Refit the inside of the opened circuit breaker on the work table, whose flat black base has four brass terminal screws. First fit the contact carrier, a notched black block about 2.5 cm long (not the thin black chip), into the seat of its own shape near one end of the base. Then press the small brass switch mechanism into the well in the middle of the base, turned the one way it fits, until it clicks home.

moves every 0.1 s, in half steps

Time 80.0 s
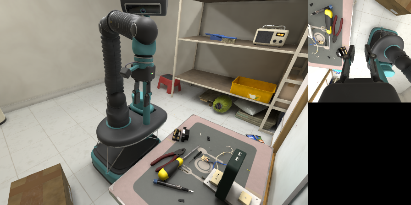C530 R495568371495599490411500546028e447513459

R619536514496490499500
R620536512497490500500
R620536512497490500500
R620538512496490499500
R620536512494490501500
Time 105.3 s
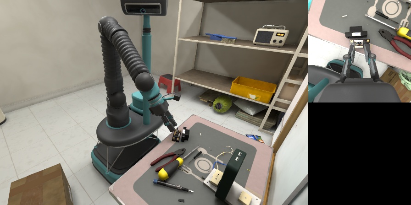C530 R524604383554582483469500405026e444513463

R481432506500500500540
R484432505500500500540
R489450504500500500535
R493468502
R497486500
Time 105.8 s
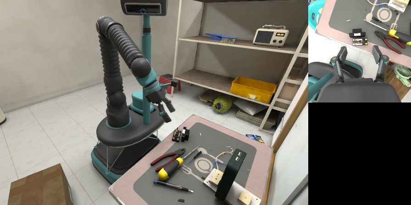C530 R521591385554582482469500405070e439513471

hold
hold
hold
hold
hold
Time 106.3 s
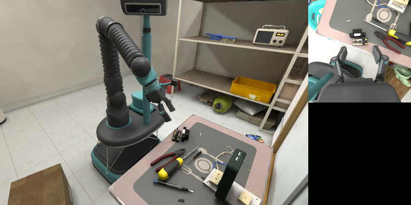C530 R521590385554582482469500405070e439513471

hold
hold
hold
hold
hold
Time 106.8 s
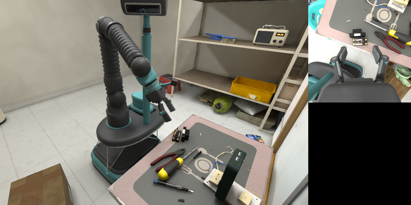C530 R521590385554582483469500405070e439513471

done
